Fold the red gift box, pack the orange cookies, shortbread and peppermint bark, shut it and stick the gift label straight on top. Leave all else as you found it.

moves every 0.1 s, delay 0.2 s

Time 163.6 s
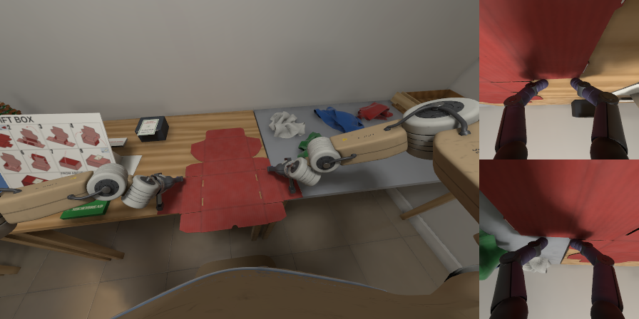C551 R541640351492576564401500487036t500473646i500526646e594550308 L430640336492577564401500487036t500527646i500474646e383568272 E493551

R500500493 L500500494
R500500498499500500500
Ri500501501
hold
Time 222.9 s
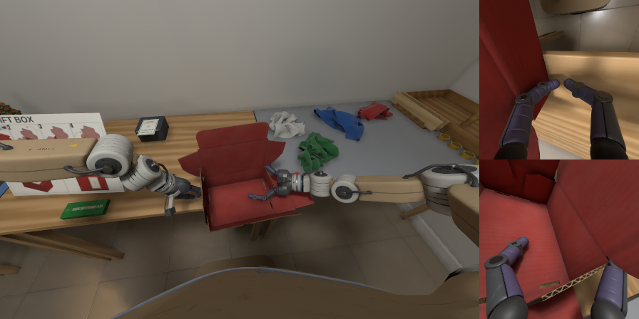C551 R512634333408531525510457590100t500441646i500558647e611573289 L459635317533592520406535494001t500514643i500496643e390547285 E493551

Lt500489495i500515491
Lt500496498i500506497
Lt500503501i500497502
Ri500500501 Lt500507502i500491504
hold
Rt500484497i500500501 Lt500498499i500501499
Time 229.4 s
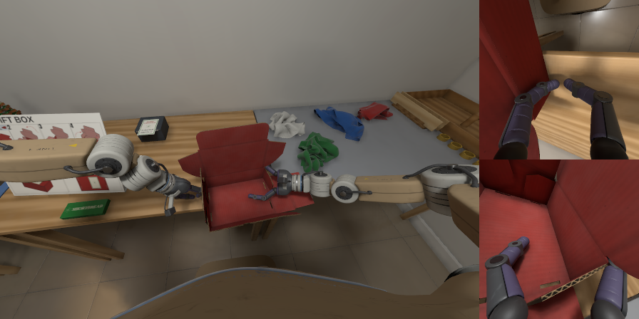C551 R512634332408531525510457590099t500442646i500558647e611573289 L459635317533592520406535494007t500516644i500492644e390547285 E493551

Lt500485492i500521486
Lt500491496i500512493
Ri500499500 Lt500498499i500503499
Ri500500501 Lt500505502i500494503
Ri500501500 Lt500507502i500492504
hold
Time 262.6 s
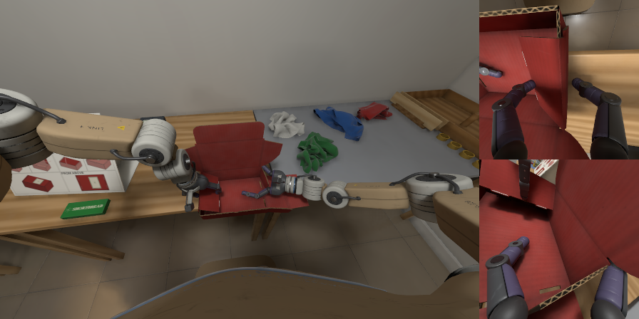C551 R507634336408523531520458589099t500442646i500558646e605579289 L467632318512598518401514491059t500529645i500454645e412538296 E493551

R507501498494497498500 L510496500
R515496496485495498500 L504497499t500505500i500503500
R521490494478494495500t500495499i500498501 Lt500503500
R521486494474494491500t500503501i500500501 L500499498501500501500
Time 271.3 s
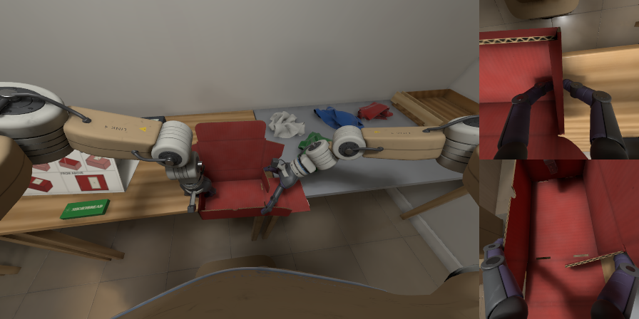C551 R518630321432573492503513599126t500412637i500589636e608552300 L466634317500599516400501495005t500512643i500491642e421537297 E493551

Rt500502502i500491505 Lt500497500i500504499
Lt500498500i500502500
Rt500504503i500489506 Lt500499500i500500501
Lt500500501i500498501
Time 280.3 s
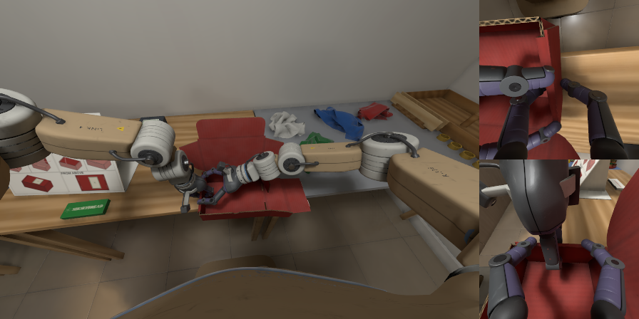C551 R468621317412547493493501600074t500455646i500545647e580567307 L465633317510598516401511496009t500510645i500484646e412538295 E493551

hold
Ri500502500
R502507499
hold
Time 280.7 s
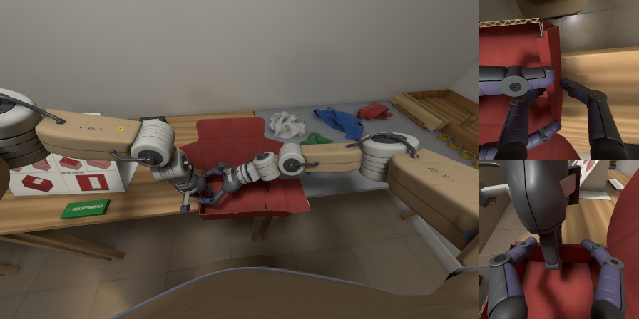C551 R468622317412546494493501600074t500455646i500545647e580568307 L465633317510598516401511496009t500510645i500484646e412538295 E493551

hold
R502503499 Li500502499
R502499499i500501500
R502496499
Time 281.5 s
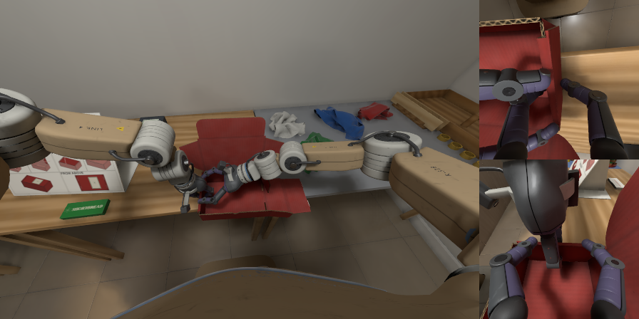C551 R469621317412548494493501600074t500456647i500546647e581567307 L465633317510598516401511496009t500510645i500484645e412538295 E493551

R500503499 Lt500499499
R500505499
R500508498e496501500 Lt500498499i500503500
R501509498500500499500
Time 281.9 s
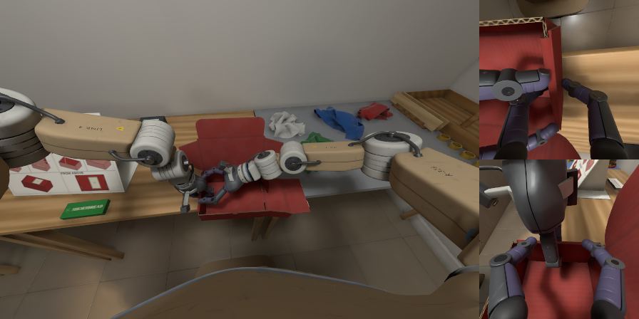C551 R469621317412547494493501600074t500455646i500546647e581567307 L465633317510598516401511496010t500511645i500484645e412538295 E493551

R502510498
hold
hold
Lt500497499i500503499
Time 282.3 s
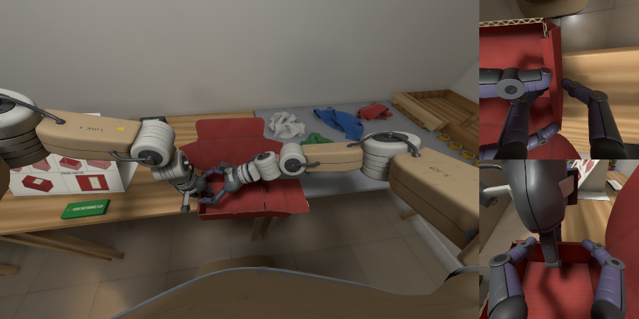C551 R468621318411546494493500600074t500455646i500545646e581567307 L465633317510598516401511496009t500511645i500485646e412538295 E493551

Ri500499501
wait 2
R501507498 Lt500497499
R501504498 Lt500499500i500502499
R500501498 L500499499t500497499i500506498
R500500498 Lt500494498i500510497
R500499498i500499500
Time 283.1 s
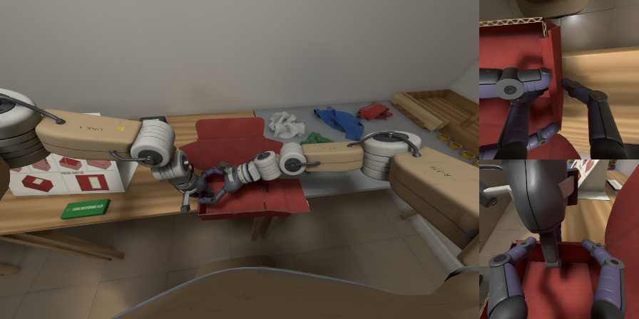C551 R469621317412546494493500600074t500454646i500545647e581567307 L465633317510598516401511496009t500511645i500485646e412538295 E493551

L500499498i500510497
Lt500494498
hold
Lt500493497
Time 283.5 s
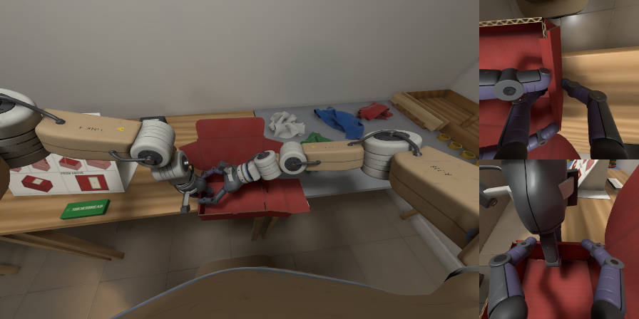C551 R469621317412547494493500600074t500455646i500545647e581566307 L465633316510598516401511496005t500510645i500488645e412538295 E493551

hold
R500500499
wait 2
R500501499 Lt500492497i500511496
R501503498 Lt500491496i500512495
Lt500497499i500504499
R501504498 L499499499t500501500i500499500
Lt500502500i500498500
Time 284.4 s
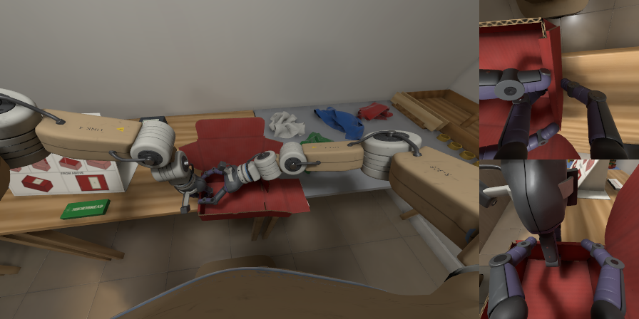C551 R469621317412547494493500600074t500455646i500545647e581566307 L465633316510598516401511496004t500509645i500488645e412538295 E493551

Rt500499500
Ri500499500
R501504499
R501505499
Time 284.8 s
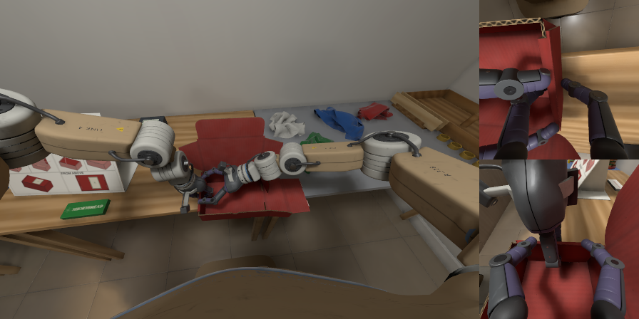C551 R468621317412547494493500600074t500455646i500545647e581567307 L465633316510598516401511496010t500511645i500484646e412538295 E493551

R502507499 Li500502499
R502508498 Li500503499
R502509498
hold
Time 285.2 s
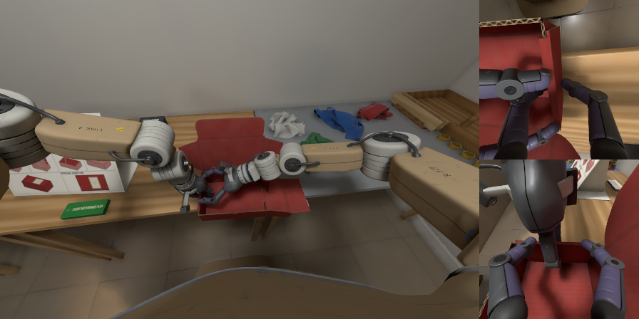C551 R468621317411546494493500600074t500454646i500545646e581567307 L465633317510598516401511496010t500511645i500484646e412538295 E493551

Li500504499
hold
Ri500500501
Li500505499
hold
Ri500501500 Lt500497501i500500501
Li500499501
Lt500501500
L499499499t500494496i500515494
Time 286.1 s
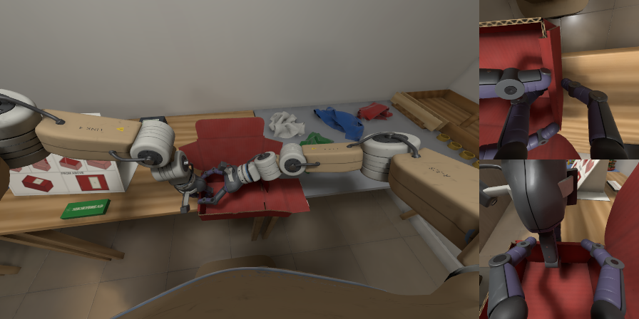C551 R468621318411546494493500600074t500454646i500545646e581567307 L465633317510598516401511496009t500510646i500484647e412538295 E493551

Lt500485491i500529485
Ri500501501 Lt500477487i500537478
Lt500479488i500535479
Lt500479488i500532481
hold
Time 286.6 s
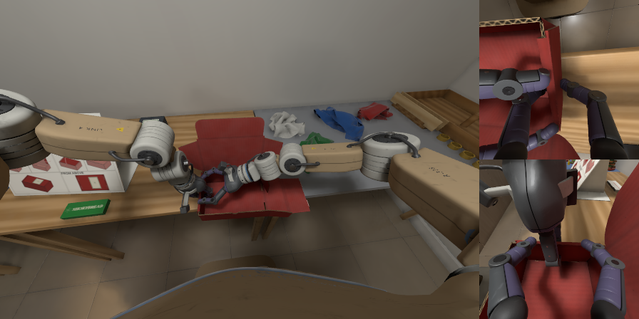C551 R468621317411546494493500600074t500454646i500545646e580567307 L465633317510598516401511496003t500508644i500488645e412538295 E493551

hold
hold
Ri500502501
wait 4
L499497499
Rt500501500
hold
Ri500503500
hold
R502508499
R502502499 Lt500481490i500530483
R504494498
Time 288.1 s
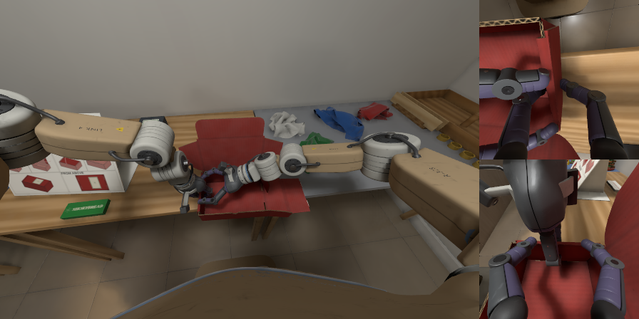C551 R468621317411546494493500600074t500455646i500545647e581567307 L465633317510598516401511496003t500507644i500488645e412538295 E493551

R514485498 Lt500483491i500529484
R527477498t500499500
R542479497i500499500e538481496
R552485496t500493500i500505500 Li500528485
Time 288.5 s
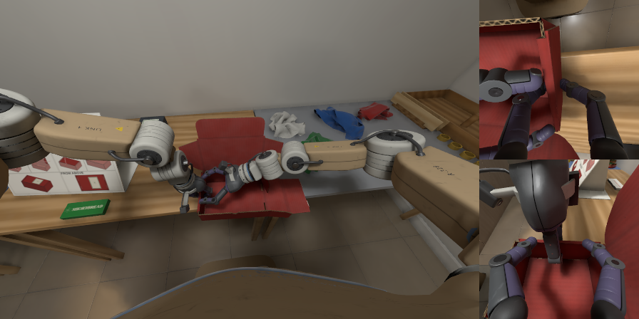C551 R471619317412547494493501600075t500455646i500547647e584565307 L465633316510598516401511496003t500507644i500488645e412538295 E493551

R557492496t500481500i500517500
R558495495t500471500i500525500
R559497495t500466492i500535491
R559499495t500465482i500539482e542484473
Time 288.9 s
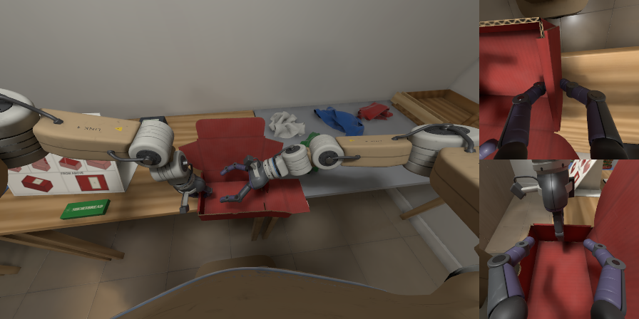C551 R490613316412548494494501600088t500448646i500552647e602559302 L465633316510598516401511496003t500507644i500488646e412538295 E493551

R558501495498499500500t500473481i500531482
R557503496496499499500
R555507497493499497500
R549511499490499496500t500498498
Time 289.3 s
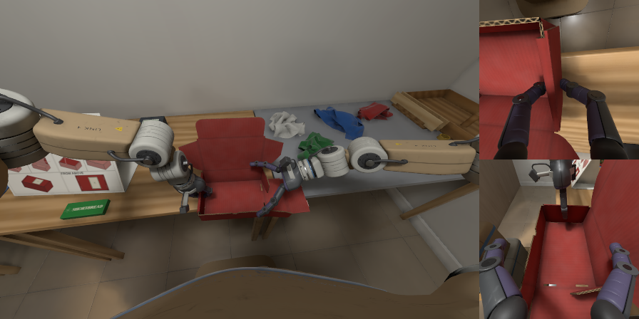C551 R514613314412548494494501600126t500405632i500594634e619553291 L465633316510598516401511496003t500507644i500488646e412538295 E493551

R532516503488499495500
R514521508488499493500
R497521514490499491500
R487518517492500489500
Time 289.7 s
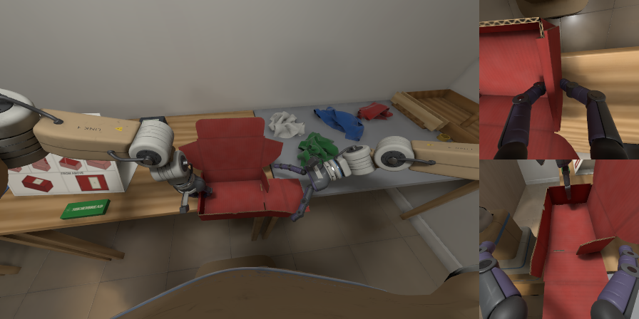C551 R533618314415551487494514599126t500399626i500600630e625551285 L464633317510598516401511496003t500507644i500488646e411538295 E493551

R479512514495501488500
R474507508498501488500
R473504501500502488500e477495519
R473502495502502489500e480494516 L500499499500500501500t500487493i500521490
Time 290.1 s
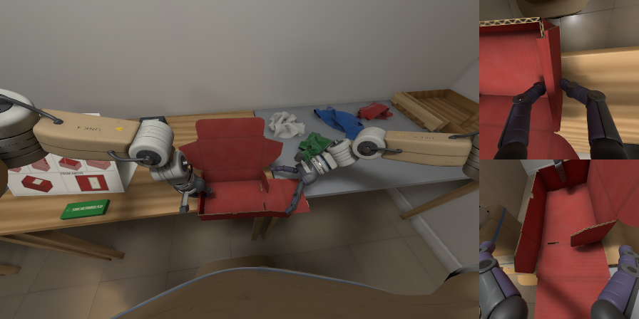C551 R530626320422559480496527596126t500399626i500600630e616552294 L465633316510598516401511496003t500507644i500488646e411538295 E493551

R479504492505502493500 L501498498500500503500t500496498i500508497
R485506492508501497500 L501498498500499505500t500501500i500499500
R491508494511500499500 L502498498t500502500i500498500
R495507497511499499500t500506505i500499500
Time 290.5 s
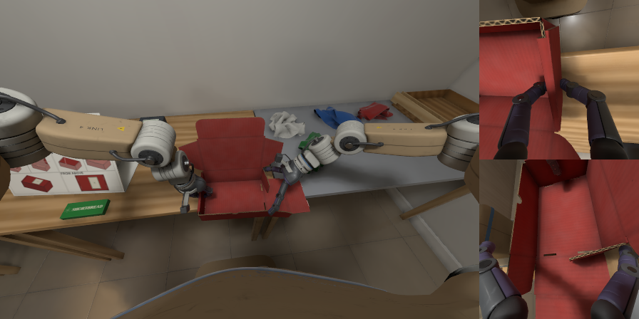C551 R520628319431570483502525597126t500399626i500600630e609551300 L465633316508598516401509496004t500508644i500487646e413537295 E493551

R497503500t500512510i500499500
R499499503t500512510 L499499499500500500500t500496498
R500496503500500500500t500502502i500499501 Lt500495498i500502499
R501496503i500493505 Lt500494498
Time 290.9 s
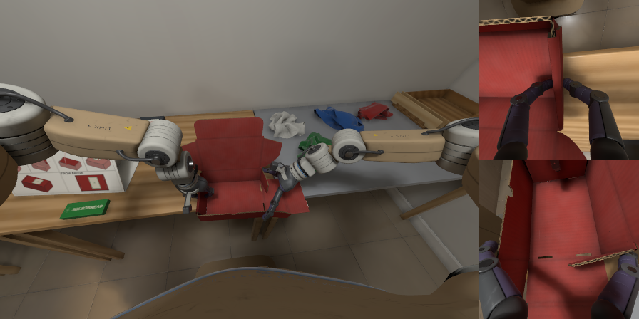C551 R518631319432573492502513599126t500404631i500599631e608553300 L465633316505599516400506495012t500513646i500484646e416537296 E493551

R501497501500500500500t500497497i500492505 Lt500494498i500503499
Rt500504502i500490506
Ri500491505 Lt500494497i500504499
Rt500506504i500492505
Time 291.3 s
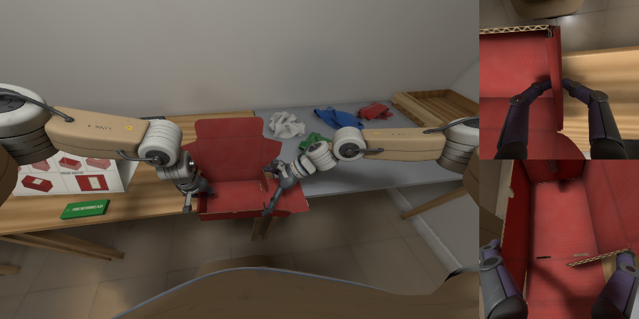C551 R518630320432573492503513599126t500406633i500595634e609552300 L465633316505599516400506495011t500512645i500483646e416537296 E493551

Rt500505503i500490505 Lt500494497i500505499
Rt500506504i500487506 L500498499t500494497
Rt500506504i500486507 Lt500493497i500505499
Rt500507504i500487506
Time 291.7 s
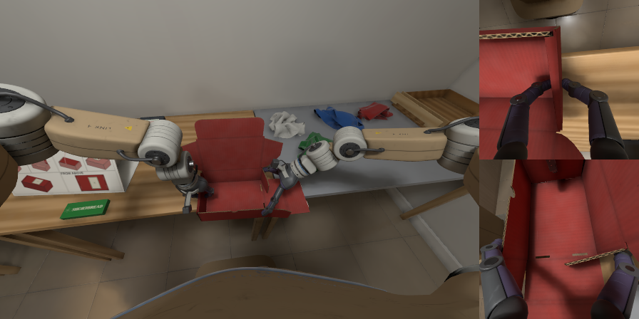C551 R519630320432573492503513599126t500410635i500591636e609552300 L465633316505599516400506495010t500511645i500484646e416537296 E493551

Rt500507504i500488506
Rt500508505i500487506 Lt500493497
Rt500509505i500487506
Rt500510505i500486506 Lt500492497
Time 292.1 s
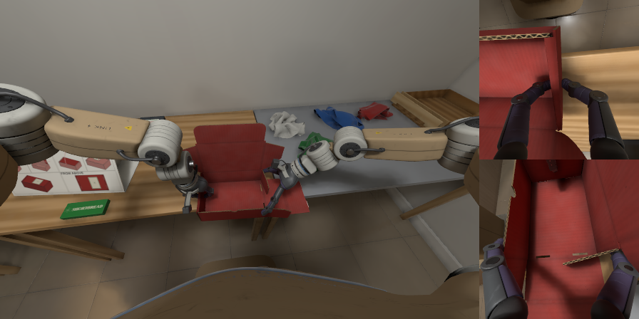C551 R519630320432573492503513599126t500412637i500585639e609552300 L465633316505599516400506495008t500511645i500486646e416537296 E493551

Rt500512506i500484507 L500499499500500502500t500496499i500507498
Ri500483507 L501499498499499505500t500492497i500514494
Rt500512506i500481508 L501500498499499509500t500488494i500521490
Rt500513506i500479508 L502500498500498511500t500487494i500518492e533497503
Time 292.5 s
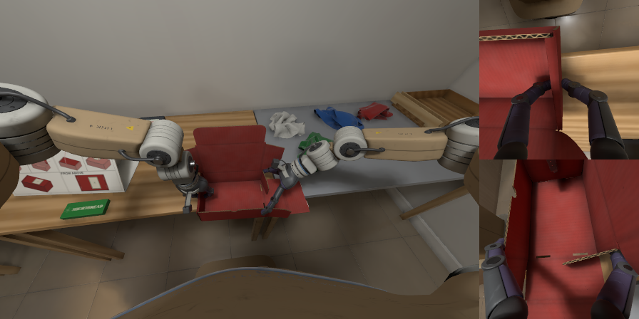C551 R519630320432573492503513599126t500414638i500584639e609552300 L465633316503599516400504495007t500511645i500487646e417537296 E493551

Rt500515507i500478508 L501500499500498511500t500486494
Rt500516507i500477508 L501501499500498511500
Rt500517507i500475508 L500501499500499508500t500486493
Rt500517508i500473509
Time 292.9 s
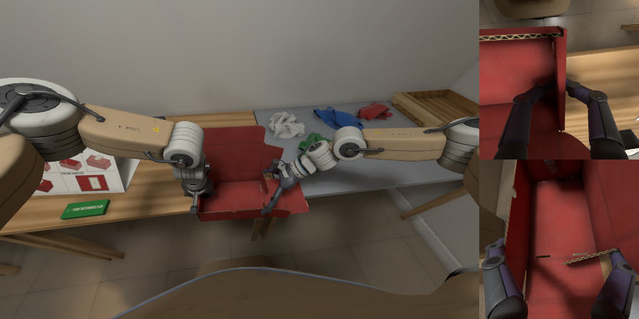C551 R518630320432573492502513599126t500414638i500583639e609552300 L465634316489598515401490492003t500510645i500490644e428536297 E493551

L499500499500500502500
L499500499500500501500
hold
hold
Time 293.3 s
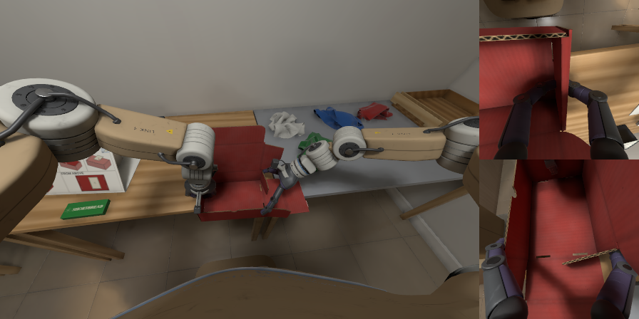C551 R518630320432573492502513599126t500414638i500583639e608552300 L465634316483597515402484492003t500510645i500490644e433537297 E493551

L500502499500499503500t500479489i500524488
L500503499500499506500t500476486i500529484
L501504499499499508500t500475485i500529484
L500505499499499508500
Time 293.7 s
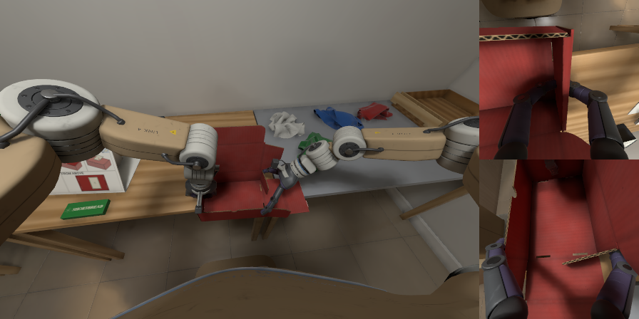C551 R518630320432573492502513599126t500414638i500583639e609552300 L465634316480597515402481491003t500510645i500491644e435537297 E493551

L500504499500499506500i500528485
hold
hold
Li500526486
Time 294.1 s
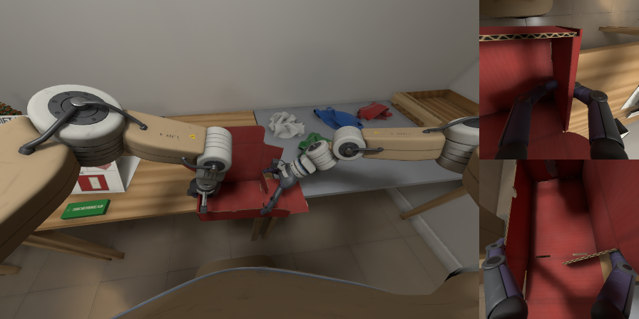C551 R518630320432573492502513599126t500414638i500583639e608552301 L465634316471595514404472490003t500511645i500492643e443538296 E493551

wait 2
Rt500518507i500472509 L498502499t500486493i500514494e504497499
L498499498t500501500i500501500
L498498498i500499500
L497498499e503495499
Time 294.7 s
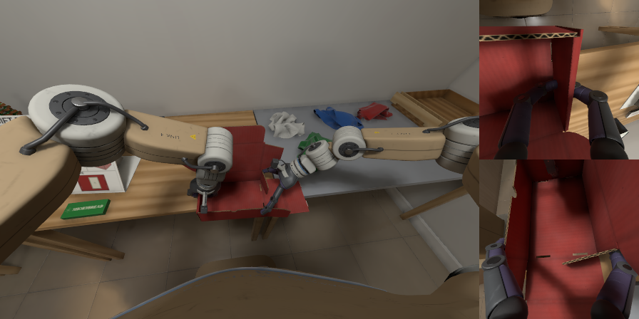C551 R518630320432573492502513599126t500414638i500583639e608552300 L465634316471595514404472490003t500511645i500491643e444537296 E493551

hold
L498499498
L499500498i500502500
L499501499
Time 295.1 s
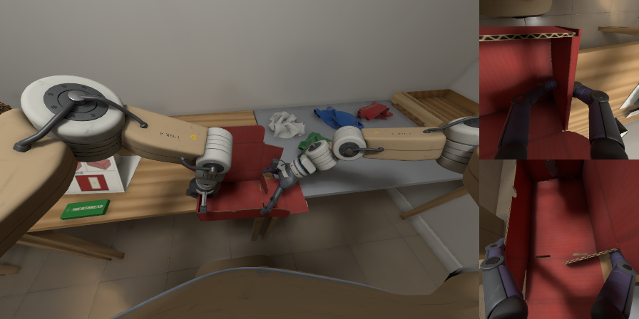C551 R518630320432573492502513599126t500415638i500583639e608552300 L465634316471595514405472490007t500513646i500489644e445535295 E493551

L499502499
hold
L498501498i500503499
hold
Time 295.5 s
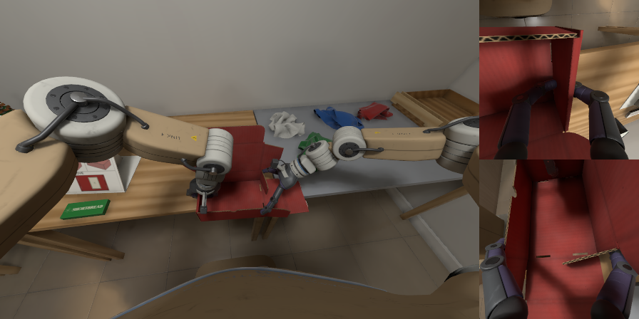C551 R518630320432573492502513599126t500415638i500583639e608552300 L465634316471595514405472490007t500513646i500489644e445536295 E493551

Lt500498499
hold
Lt500500499i500502499
hold
L498500499
Li500501500
L498499499
L498500499
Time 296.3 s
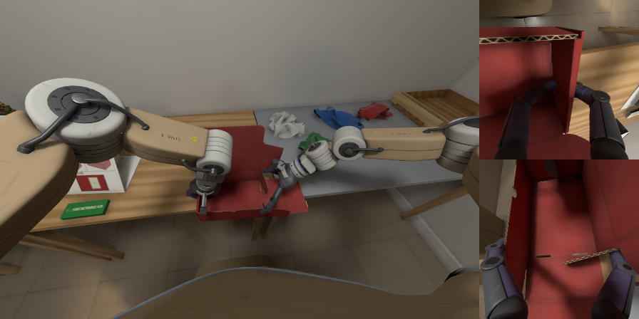C551 R518630320432573492502513599126t500415638i500583639e608552300 L465635316471595514405472490007t500513645i500489643e445536295 E493551

Lt500501500
hold
hold
Lt500501501i500500499
L497499499i500499500
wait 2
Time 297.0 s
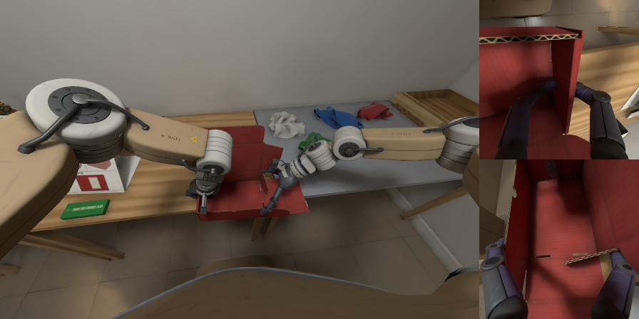C551 R518630320432573492502513599126t500415638i500583639e608552300 L465635316471595514405472490009t500514645i500489643e445536295 E493551

Rt500516507i500471509 Li500501500
hold
Li500502500
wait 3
L500499499
hold
L500499499i500502500
hold
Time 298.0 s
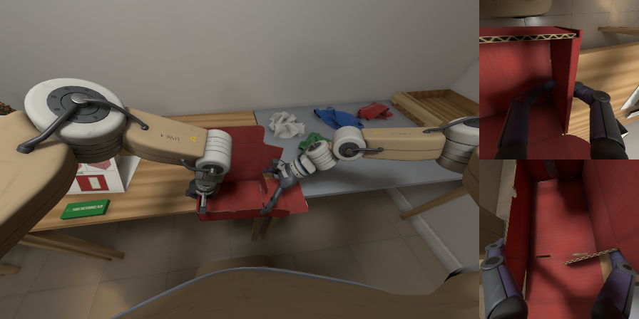C551 R518630320432573492502513599126t500414638i500583639e608552300 L464635316471595514405472490011t500515646i500487644e445536295 E493551

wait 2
L499500499i500502499
L499501499
L499502499
L499502499
